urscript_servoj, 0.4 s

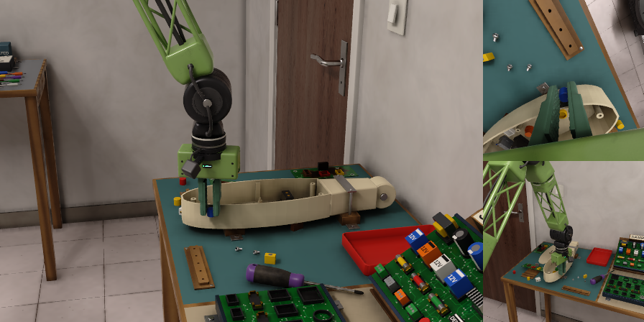R joints 9 37 118 0 25 -82, 744 -106 857, 0 0 -100, -95 30 0, 13. Torso joints 594. Base. Camera 583 -1248 1414, 18 92 -36, 98 -19 0
servoj([0.1549, 0.6488, 2.0532, 0.0085, 0.4364, -1.4254])
rq_move(223)
set_torso([0.594])
set_base([0.000, 0.000, 0.0000])

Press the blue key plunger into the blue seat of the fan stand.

servoj([0.1347, 0.6278, 2.0036, 0.0062, 0.5101, -1.2172])
rq_move(255)
